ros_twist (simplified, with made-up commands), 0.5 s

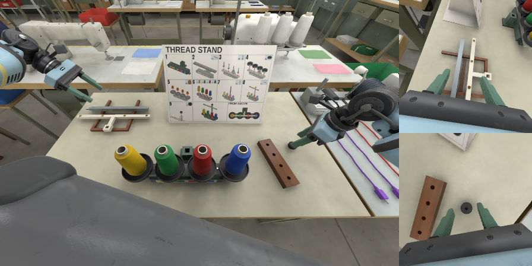R 579 -248 816, 12 23 -97, 89 -46 0, 52. L 521 564 886, 15 -62 -77, -97 -25 1, 70. Base. Head 17 53. Camera 210 21 1220, 57 17 -80, 29 -96 0

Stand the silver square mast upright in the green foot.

right_twist: {linear: {x: 0.000, y: 0.000, z: 0.000}, angular: {x: 0.00, y: 0.00, z: 0.00}}
right_gripper: {position: 0.052}
left_twist: {linear: {x: 0.023, y: 0.031, z: -0.094}, angular: {x: -0.03, y: 0.00, z: 0.10}}
left_gripper: {position: 0.070}
cmd_vel: {linear: {x: 0.000, y: 0.000}, angular: {z: 0.000}}
head: {pan: 0.00, tilt: 0.00}
